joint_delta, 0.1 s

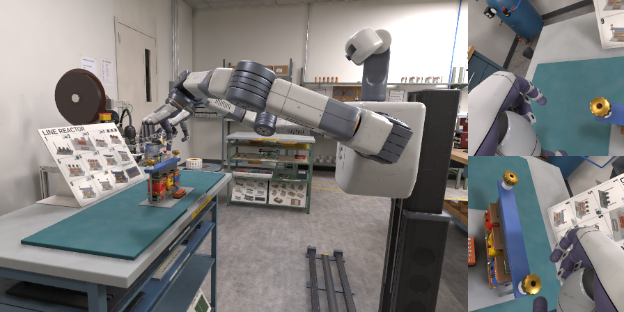R joints 88 14 -52 41 77 -80 -30, 746 -120 1061, 0 0 -100, 62 78 0, 31, tips 16 15 107, 16 78 107, 6 44 74, -10 40 66, -21 39 60. L joints 111 17 -104 65 74 -89 85, 706 138 1083, 0 0 -100, -78 -63 0, 45, tips 15 -6 124, 15 -88 126, 7 -44 74, -10 -40 66, -21 -39 60. Torso joints 647. Base. Camera 277 977 1223, 20 -96 -18, -98 -21 2

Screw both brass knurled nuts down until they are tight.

R500498500497500501498501t499500500i500501500m500500500r500500500l500500499 L459378500303495495484500t500500500i500499500m500500500r500500500l500500500 B500500500
